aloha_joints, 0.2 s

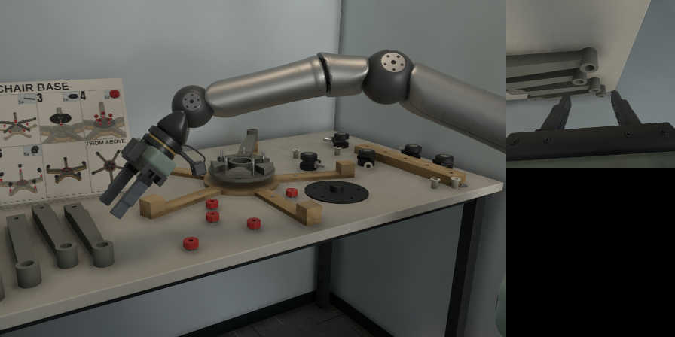R joints -8 65 47 51 -17 37 -36, 728 452 109, 29 64 -71, -91 42 0, 60. Torso joints 380. Camera 75 974 427, 54 -79 -30, -82 -57 1
[-0.147, 1.132, 0.814, 0.893, -0.295, 0.652, -0.634, 0.54, 0.380]

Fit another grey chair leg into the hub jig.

[-0.177, 1.186, 0.803, 0.848, -0.301, 0.635, -0.647, 0.54, 0.380]
